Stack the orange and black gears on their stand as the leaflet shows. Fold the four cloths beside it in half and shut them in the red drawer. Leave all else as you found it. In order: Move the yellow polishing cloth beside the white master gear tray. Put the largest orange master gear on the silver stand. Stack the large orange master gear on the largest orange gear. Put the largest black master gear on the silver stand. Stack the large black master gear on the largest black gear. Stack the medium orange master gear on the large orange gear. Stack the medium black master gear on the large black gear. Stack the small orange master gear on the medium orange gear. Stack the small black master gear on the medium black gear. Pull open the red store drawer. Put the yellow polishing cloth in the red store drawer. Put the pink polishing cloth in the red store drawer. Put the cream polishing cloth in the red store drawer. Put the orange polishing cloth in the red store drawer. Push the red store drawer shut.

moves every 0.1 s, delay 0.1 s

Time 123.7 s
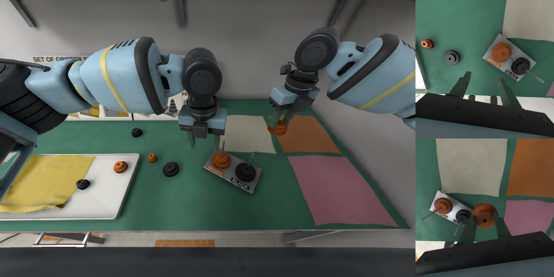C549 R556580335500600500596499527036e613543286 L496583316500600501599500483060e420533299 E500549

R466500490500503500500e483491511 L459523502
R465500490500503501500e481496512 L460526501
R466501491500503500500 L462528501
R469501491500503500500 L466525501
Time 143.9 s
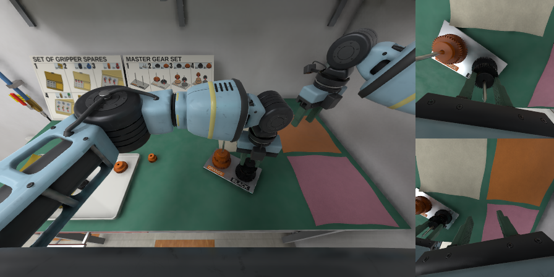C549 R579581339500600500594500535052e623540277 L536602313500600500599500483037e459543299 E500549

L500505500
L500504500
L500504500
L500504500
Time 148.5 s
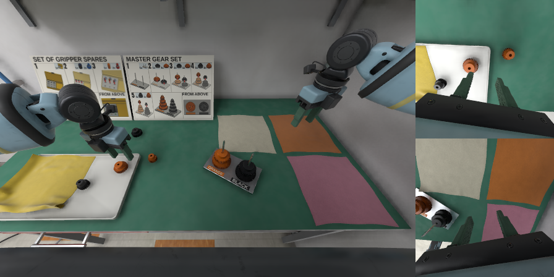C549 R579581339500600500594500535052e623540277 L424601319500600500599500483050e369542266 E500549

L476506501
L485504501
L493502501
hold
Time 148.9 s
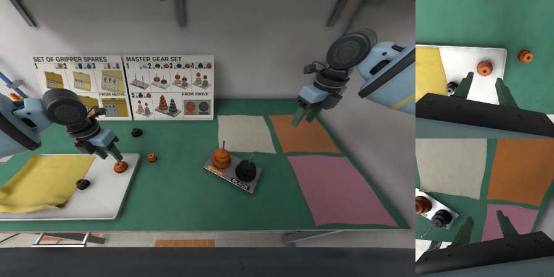C549 R579581339500600500594500535052e623540277 L415604320500600500599500483050e365544260 E500549

L500500500
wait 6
L500502500
L500505500
L500509500
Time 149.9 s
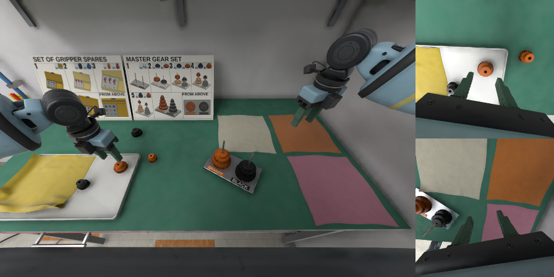C549 R579581339500600500594500535052e623540277 L415604320500600500599500483050e365544260 E500549

L501513499
L501516499
L501518500
L501517500
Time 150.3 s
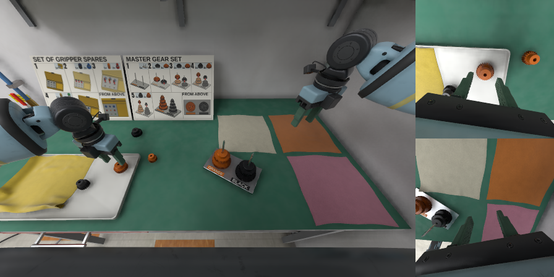C549 R579581339500600500594500535052e623540277 L415610319500600500599500483050e365546260 E500549

L501514500
L500510499
L500507500e500499500
hold
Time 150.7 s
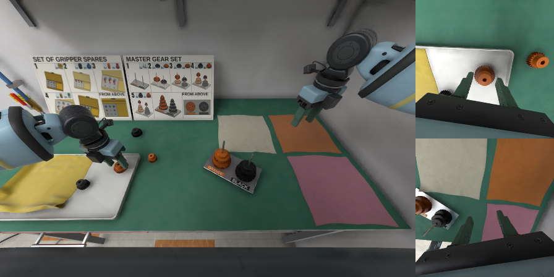C549 R579581339500600500594500535052e623540277 L415616319500600500599500483050e366548261 E500549

hold
hold
hold
L500500500500500500460
L500500500500500500460
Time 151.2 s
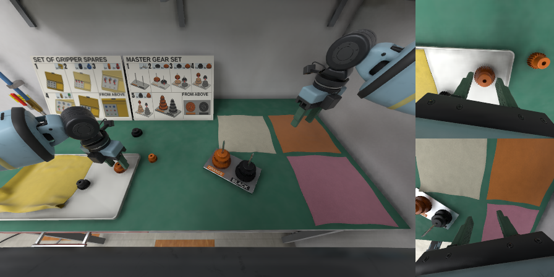C549 R579581339500600500594500535052e623540277 L415617320500600500599500483050e366548261 E500549

L500500500500500500460
L500500500500500500470
hold
hold
L500495500
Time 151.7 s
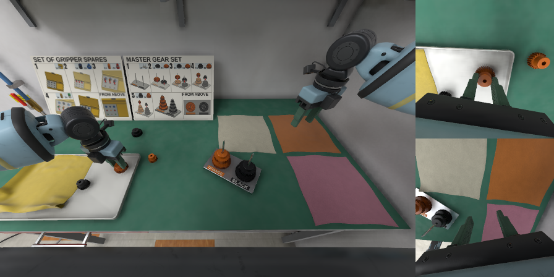C549 R579581339500600500594500535052e623540277 L415617320500600500599500483028e366548261 E500549

L500488500
L501479500
L504473500
L511470501
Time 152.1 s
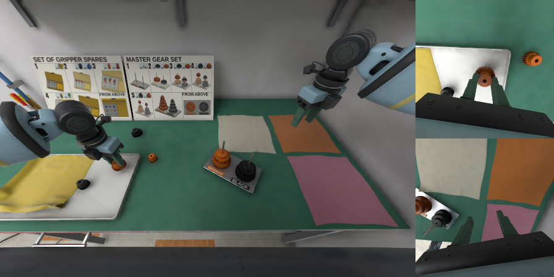C549 R579581339500600500594500535052e623540277 L416610320500600500599500483028e366546261 E500549

L519471501
L528476502e511489517
L536481502
L541484503
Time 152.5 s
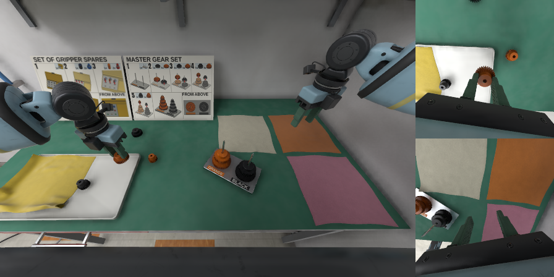C549 R579581339500600500594500535052e623540277 L425599320500600500599500483028e368543265 E500549

L543486503
L543487503
L543487502e525491525
L543487502e528491525
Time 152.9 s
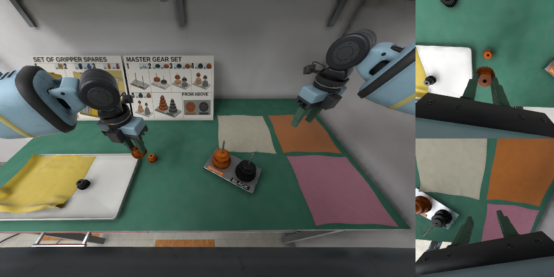C549 R579581339500600500594500535052e623540277 L444593321500600500599500483028e378540276 E500549

L543486503e530491524
L543486503e532492523
L543486503e533491521
L544487502e534491519
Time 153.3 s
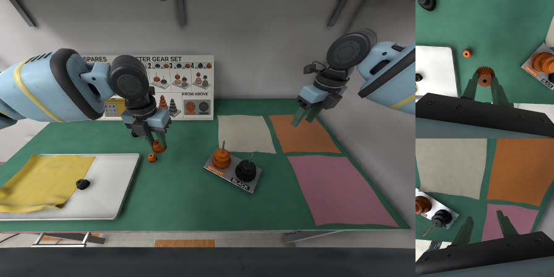C549 R579581339500600500594500535052e623540277 L462586322500600500599500483028e391536287 E500549

L543487503
L543486503
L543488503
L544489503
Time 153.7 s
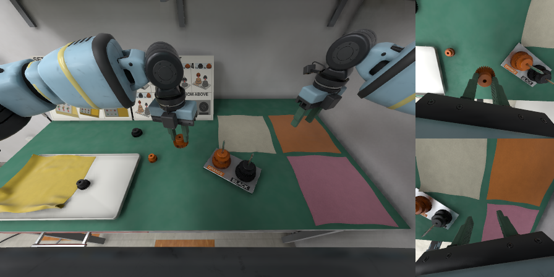C549 R579581339500600500594500535052e623540277 L481581323500600500599500483028e406533295 E500549

L544492503e541493510
L545496504e540494507
L544499504e540497505
L540501503
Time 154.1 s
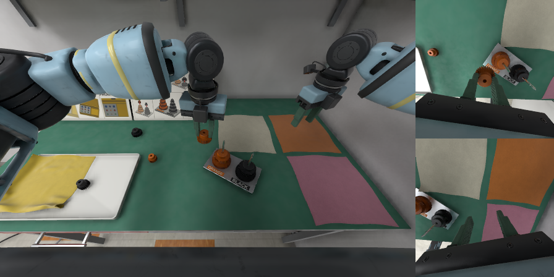C549 R579581339500600500594500535052e623540277 L500578325500600500599500483028e424530300 E500549

L533504502
L524503501
L515502500501500499500
L507501500
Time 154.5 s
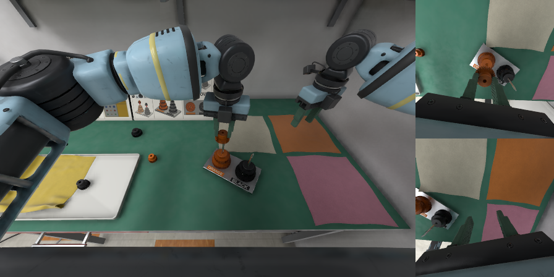C549 R579581339500600500594500535052e623540277 L513579325500600500599500483028e439531301 E500549

hold
hold
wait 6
L500501500
L500502500
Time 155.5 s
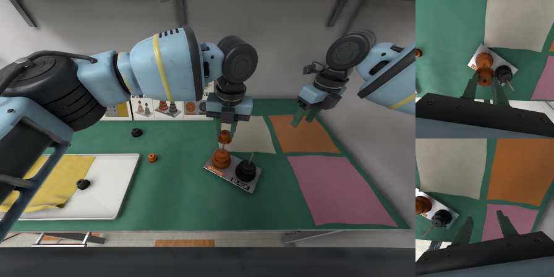C549 R579581339500600500594500535052e623540277 L514580326501600500599500483028e440531301 E500549

L500503501
L500503501
L500504501
L500505500
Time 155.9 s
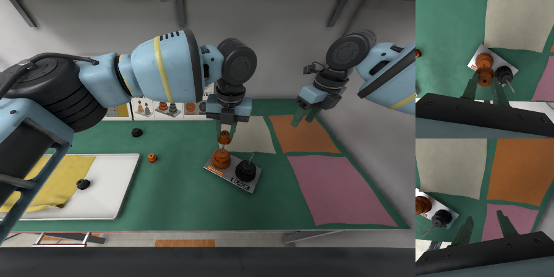C549 R579581339500600500594500535052e623540277 L514581326500600500599500483028e440532301 E500549

L500506500
L500505500
L500505500
L500506500
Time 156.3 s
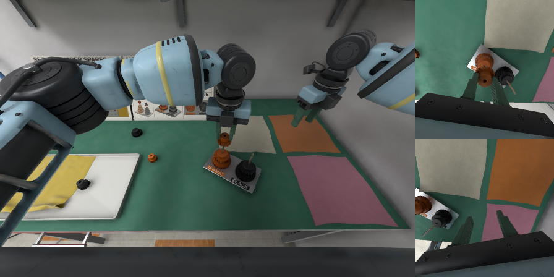C549 R579581339500600500594500535052e623540277 L514583326501600500599500483028e440533301 E500549

L500506500
L500506500
L500506500
L500506500
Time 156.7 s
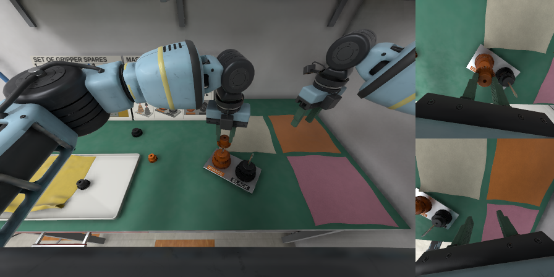C549 R579581339500600500594500535052e623540277 L514586326501600500599500483028e440534301 E500549

L500505501
L500505501
L500506500
L500506500
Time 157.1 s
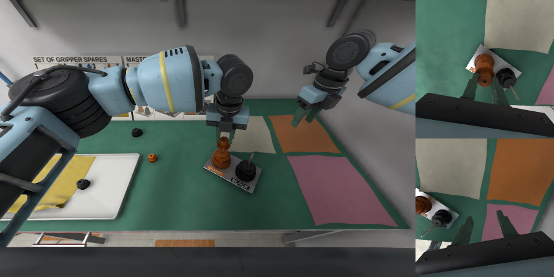C549 R579581340500600500594500535052e623540277 L514588326500600500599500483028e440536302 E500549

L500506500
L500506500e500498500
L500506500e500498500
L500505500e500501500
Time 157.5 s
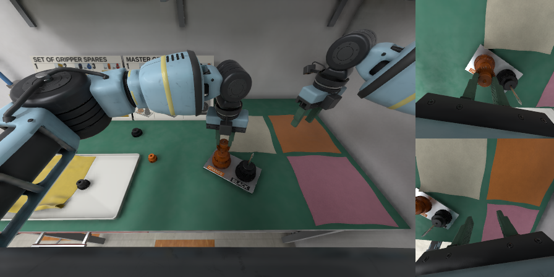C549 R579581339500600500594500535052e623540277 L514591326500600500599500483028e440536301 E500549

L500505501e502504501
L500505501
L500506501
L500505501
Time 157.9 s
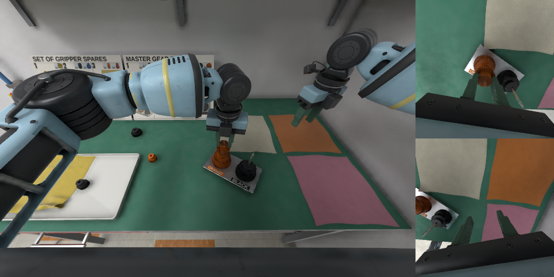C549 R579580339500600500594500535052e623540277 L514593326500600500599500483028e440537301 E500549

L500507501
L500506501
L500506501
L500506501
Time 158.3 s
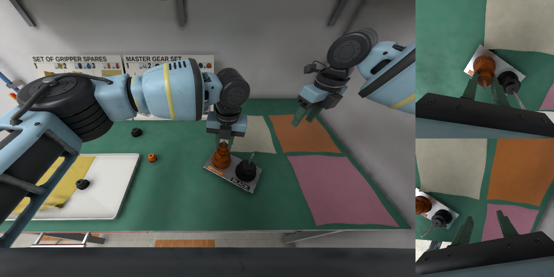C549 R579580339500600500594500535052e623540277 L514595326500600500599500483028e440538302 E500549

L500506501
L500506501
L500506501
L500506501
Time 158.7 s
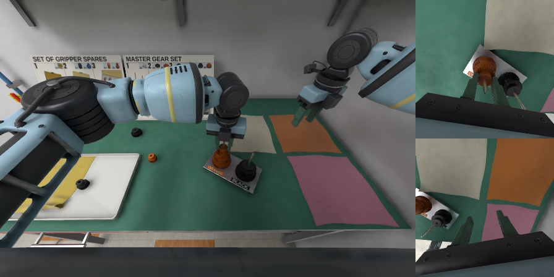C549 R579580339500600500594500535052e623540277 L514598326500600500599500483028e440540302 E500549

L500506501
L500505501
L500500500
hold
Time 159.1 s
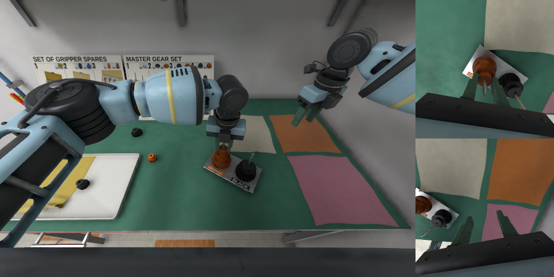C549 R579580339500600500594500535052e623540278 L514599326500600500599500483028e440541302 E500549

hold
hold
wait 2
L501500501500500500515
hold
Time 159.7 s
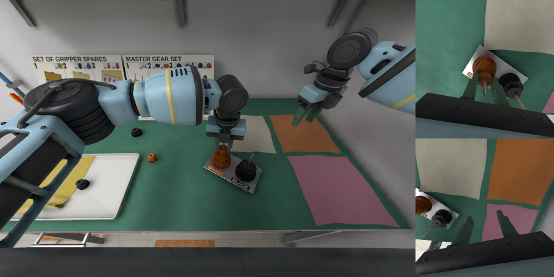C549 R579580339500600500594500535052e623540277 L514599326500600500599500483028e440541302 E500549

hold
hold
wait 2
L500495500
L499488500
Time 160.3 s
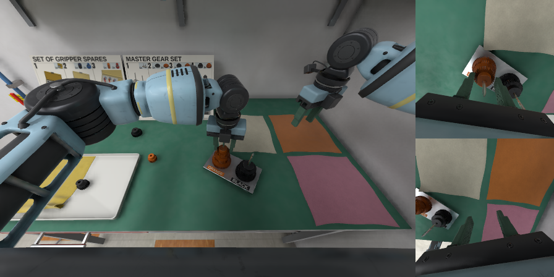C549 R579580339500600500594500535052e623540277 L514599326500600500599500483043e440541302 E500549

L499479500
L498473501
L492472504
L485475507500500501503
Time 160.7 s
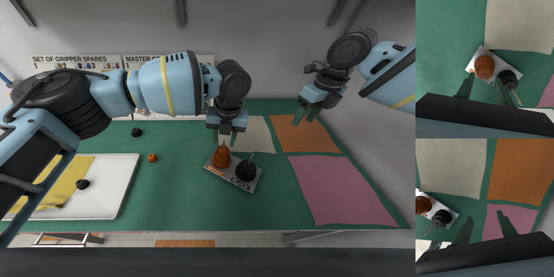C549 R579580339500600500594500535052e623540277 L513589326501600501599499483043e440537301 E500549

L476483510
L467492513499500500504e473493498
L462500515
L459504517
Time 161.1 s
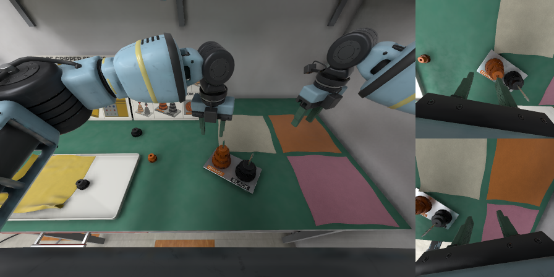C549 R579580339500600500594500535052e623540277 L502583331500600500599500483048e432533301 E500549

L459507517
L459508517
L459510517
L459511517
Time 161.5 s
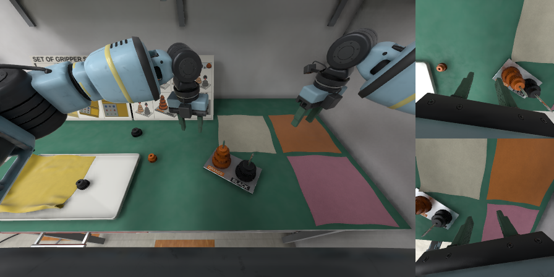C549 R579581339500600500594500535052e623540277 L484586338500600500599500483048e419535299 E500549

L459510517e476503493
L459510517e478502493
L460510517
L460511517
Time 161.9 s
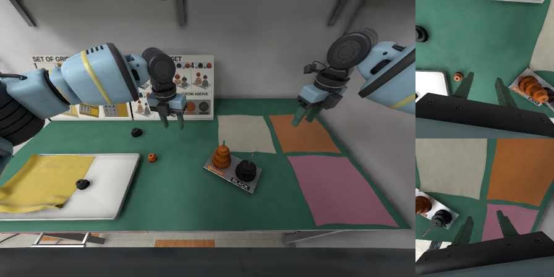C549 R579580339500600500594500535052e623540277 L466590346500600500599500483048e408537296 E500549

L459510517
L459510517
L459511517
L460511517501501501500e488502493
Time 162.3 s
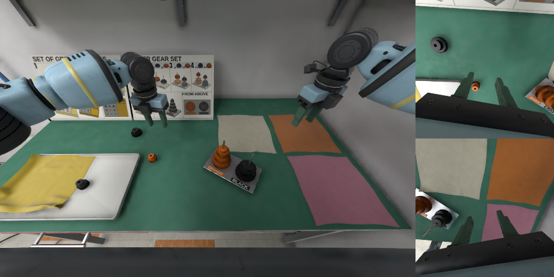C549 R579580339500600500594500535052e623540277 L449595353501600499599499483048e400540293 E500549

L459510517
L459509517
L459511517
L461510517
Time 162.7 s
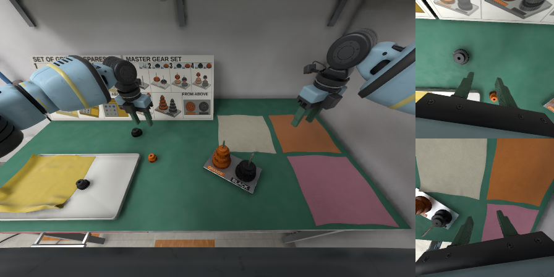C549 R579581339500600500594500535052e623540277 L431599360500600500598500482048e396542291 E500549

L464509515
L470507513
L478506509
L486504506
